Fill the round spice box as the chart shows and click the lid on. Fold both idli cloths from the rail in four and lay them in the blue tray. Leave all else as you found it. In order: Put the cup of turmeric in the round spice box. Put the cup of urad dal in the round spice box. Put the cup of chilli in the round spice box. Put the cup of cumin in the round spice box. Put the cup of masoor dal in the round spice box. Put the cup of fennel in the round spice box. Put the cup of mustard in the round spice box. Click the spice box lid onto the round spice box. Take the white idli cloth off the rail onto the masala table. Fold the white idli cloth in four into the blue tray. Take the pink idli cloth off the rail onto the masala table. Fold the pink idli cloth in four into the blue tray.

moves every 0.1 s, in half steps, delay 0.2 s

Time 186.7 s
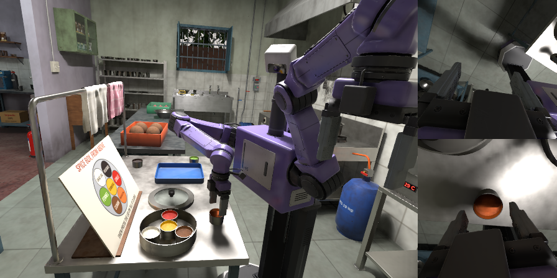C516 R521627447499600500461500592079e473557514 L562531331500600500456500590094e564509408

hold
R500508500502500498500
R498518500e496520499
R498526500
R498528500
R500524500
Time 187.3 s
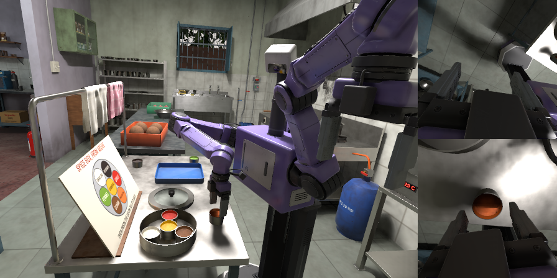C516 R522628447500600500461500592079e473558514 L562531331500600500456500590094e564509409

R500520500
hold
hold
R500502500
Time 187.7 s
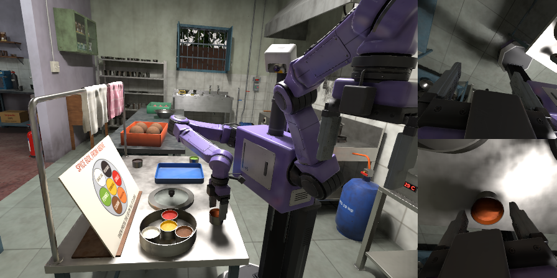C516 R521632447501600501461500592079e473561514 L562531331500600500456500590094e564509409

hold
R500500500500500500497
hold
R500500500500500500497
